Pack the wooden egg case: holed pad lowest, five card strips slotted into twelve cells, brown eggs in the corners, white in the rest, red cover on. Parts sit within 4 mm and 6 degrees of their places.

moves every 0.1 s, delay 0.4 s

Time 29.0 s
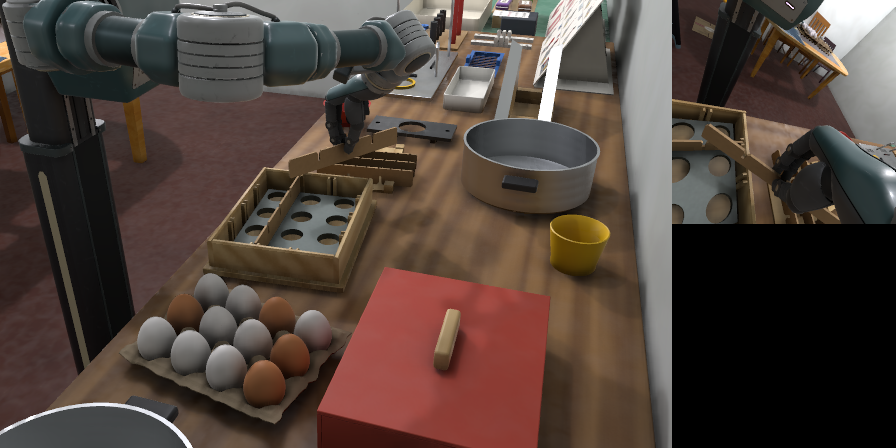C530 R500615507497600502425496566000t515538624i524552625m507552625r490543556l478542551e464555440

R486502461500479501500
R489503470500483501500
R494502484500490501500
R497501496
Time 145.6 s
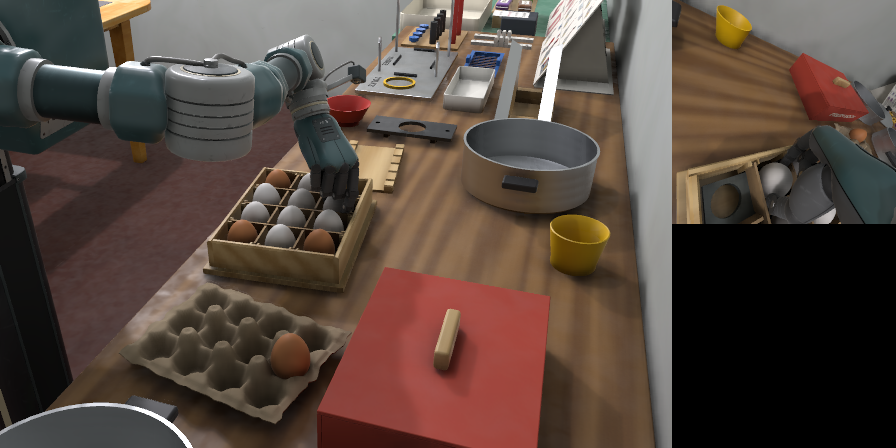C530 R499627486498600501552502414022t515521624i515571625m507545563r490543556l478542551e463566428

R494478502500491500500
R489480503500482499500i499500500m500499505r500498504l500499504
R484487504500475499500m500498507r500499503l500499503
R481493505500471499500m500499509r500498507l501498506e495481479
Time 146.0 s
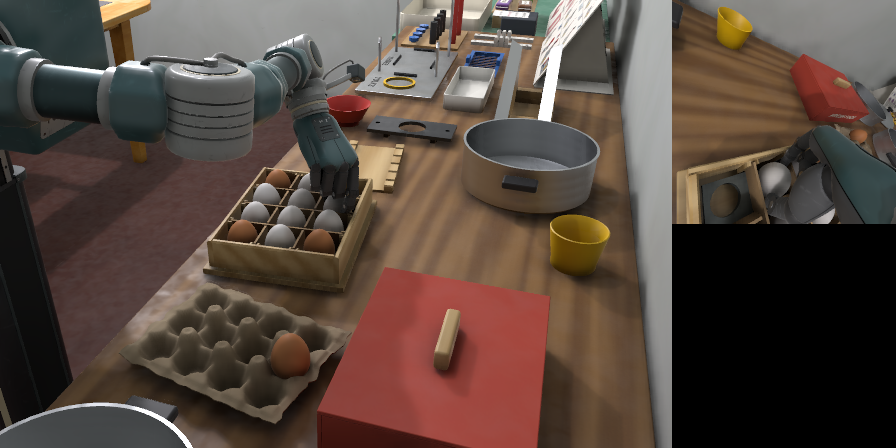C530 R499624485498600501553502415025t516519624i516573625m507545563r490543556l478542551e463564427

R480497505500469499500r500499504l500499503e494477479
R480498505500469500500t501500500m499501504r500500504l500500503
R480499505500469500500r500500502l500500502e493496475
R479500505500469500500r500500502e492503474
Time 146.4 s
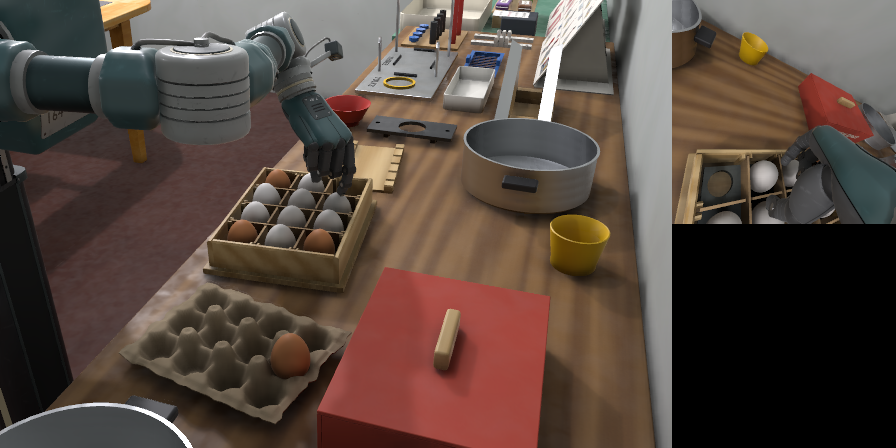C530 R494617487499600500575501434025t515519624i515574625m507543568r490542559l478541554e462557421

R479500505501469500500m500500501e491502475
R480500506501469500500r500500502l501500501
R480501506500469499500r500499501
R480501506500469499500r500499501
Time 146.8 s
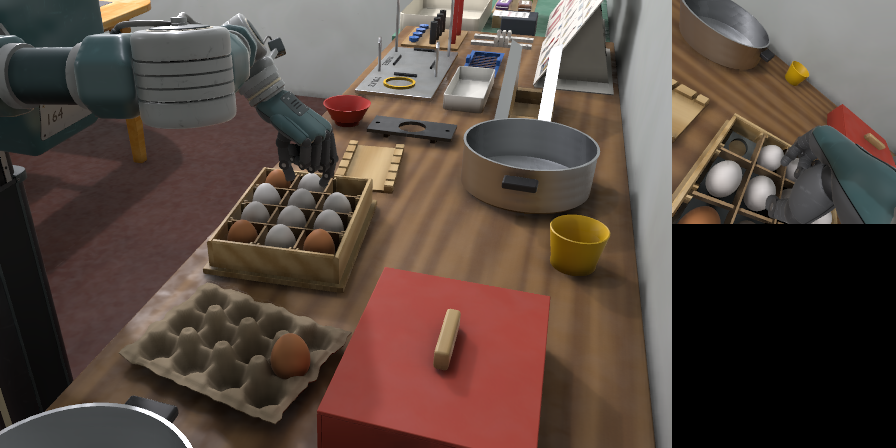C530 R485617489499600500597501476025t515519624i515574625m506544573r490541564l478540558e459553411

R480502506500470500500
R482503505500472500500
R489503503500483500500
R497501502500494500500
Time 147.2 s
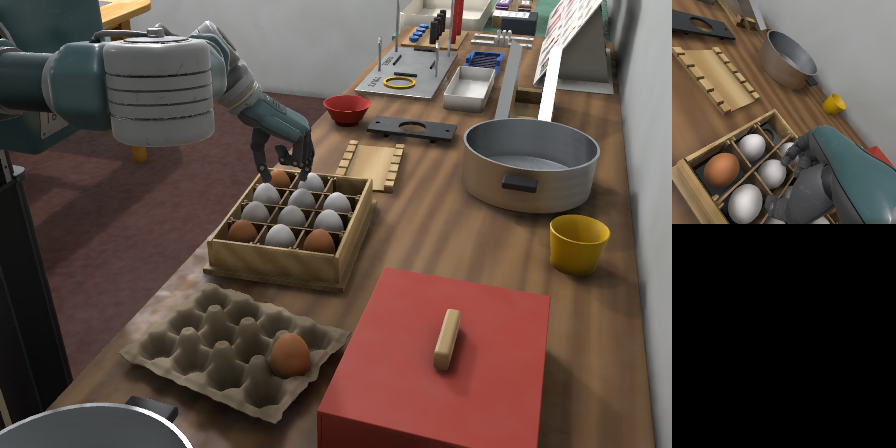C530 R476617491500600499597500523025t515519624i515574625m506543574r490541566l479539559e455552402

R500500502
hold
hold
hold
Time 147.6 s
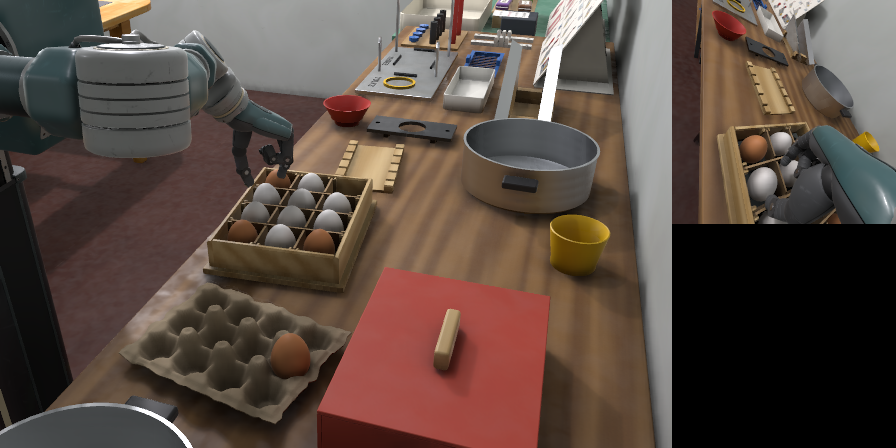C530 R470618492500600499584500554025t515519624i515574625m506543574r490540566l479539559e452552397

hold
hold
R499500502
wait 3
R500510501
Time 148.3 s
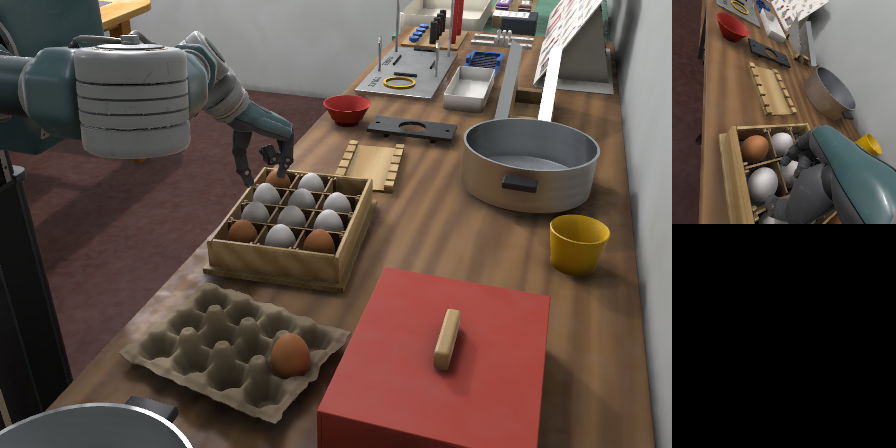C530 R471618492500600499584500554025t515519624i515574625m506543574r490540566l479539559e452552397

R500519501
R500520501500500501500
R499515501
R499510502
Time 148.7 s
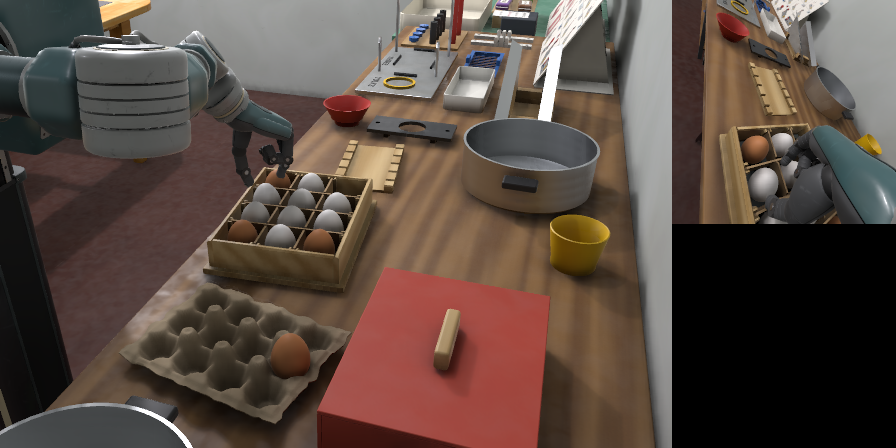C530 R471621492500600499584500554025t515519624i515574625m506543574r490540566l479539559e452553397

R499506501
R499504501t499498501
Rt499497501
hold
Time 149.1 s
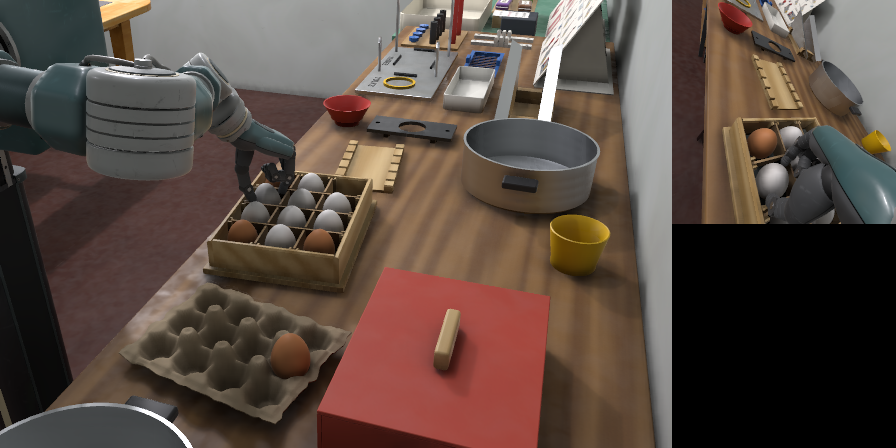C530 R471626493499600500584501554023t516521624i515574625m506543574r490540566l479539559e453558398

Rt499496501
R499502500t499495501
R499496500
R498489500
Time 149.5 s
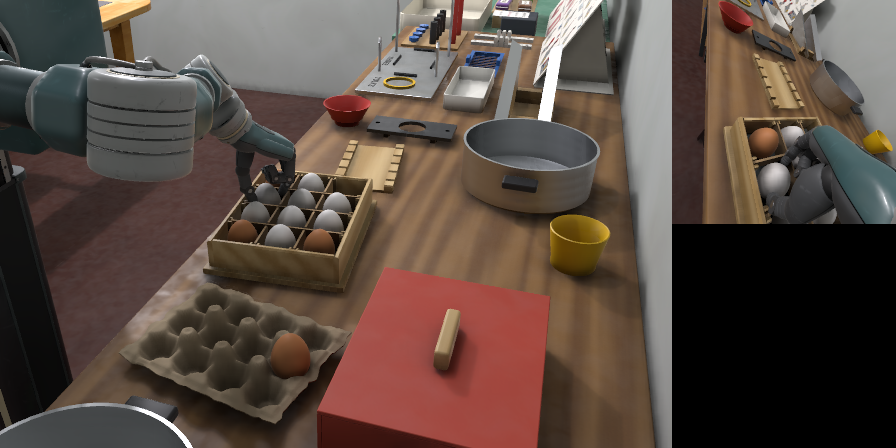C530 R471626493499600499584501554022t515521624i515574625m506543574r490540566l479539559e453558398

R498482501t499495500
R499481502t500498500
R499488502t500502499
hold
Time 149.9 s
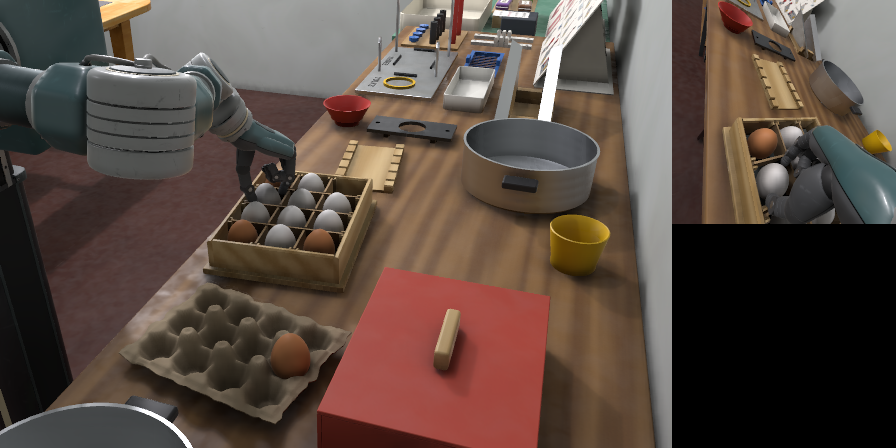C530 R471623492499600499584501554026t515517625i515574625m506543574r490540566l479539559e453556398

R500499501
Rt500501500
hold
hold
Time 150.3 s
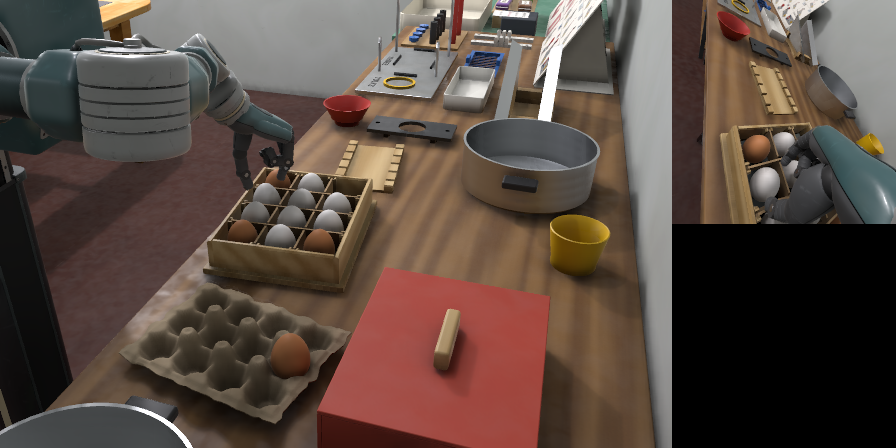C530 R470619492499600499584501554025t515519624i515574625m506543574r490540566l479539559e452553397

R499507503498506498500
R498514505495510497500
R498514505495509497500
R499510503497506498500
R498506501
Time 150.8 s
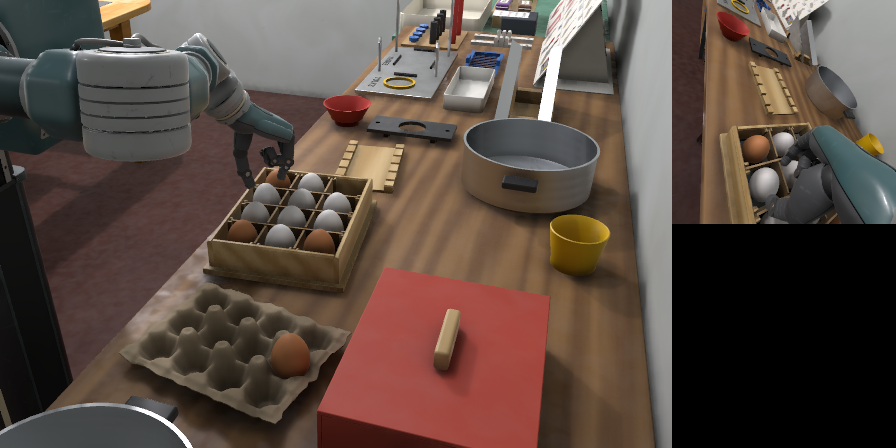C530 R471620492500600498586500550025t515519624i515574625m506543574r490540566l479539559e453553399

hold
R499500501
hold
hold
